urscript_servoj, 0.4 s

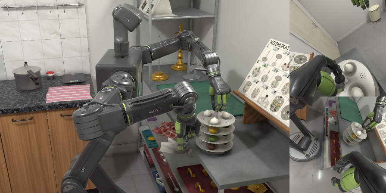R joints 74 100 -61 122 118 -85 -50, 279 -379 223, -7 -22 -97, 26 94 -23, 18, tips 15 31 124, 23 63 126, 6 63 125, -10 40 66, -21 39 60. L joints 105 32 -101 108 93 -46 13, 444 -13 210, 1 -2 -100, -42 90 -3, 24, tips 16 -25 124, 24 -63 125, 6 -65 125, -10 -43 56, -22 -42 51. Torso joints 456. Base. Camera 238 -1361 800, -8 92 -37, 100 8 -1
servoj([1.2875, 1.7465, -1.0603, 2.1293, 2.0614, -1.4796, -0.8767]) # right
rq_move(208) # right
set_thumb([0.015, 0.031, 0.124]) # right
set_index([0.023, 0.063, 0.126]) # right
set_middle([0.006, 0.063, 0.125]) # right
set_ring([-0.010, 0.040, 0.066]) # right
set_little([-0.021, 0.039, 0.060]) # right
servoj([1.8280, 0.5520, -1.7577, 1.8799, 1.6238, -0.7973, 0.2289]) # left
rq_move(192) # left
set_thumb([0.016, -0.025, 0.124]) # left
set_index([0.024, -0.063, 0.125]) # left
set_middle([0.006, -0.065, 0.125]) # left
set_ring([-0.010, -0.043, 0.056]) # left
set_little([-0.022, -0.042, 0.051]) # left
set_torso([0.456])
set_base([0.000, 0.000, 0.0000])

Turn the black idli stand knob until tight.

servoj([1.2878, 1.7458, -1.0609, 2.1275, 2.0610, -1.4801, -0.8779]) # right
rq_move(209) # right
set_thumb([0.015, 0.032, 0.124]) # right
set_ring([-0.010, 0.041, 0.066]) # right
servoj([1.5282, 0.4468, -1.3911, 1.5510, 1.9866, -1.2251, -0.7637]) # left
rq_move(231) # left
set_thumb([0.017, -0.039, 0.121]) # left
set_index([0.023, -0.058, 0.124]) # left
set_middle([0.006, -0.061, 0.123]) # left
set_base([0.000, 0.000, -0.0003])
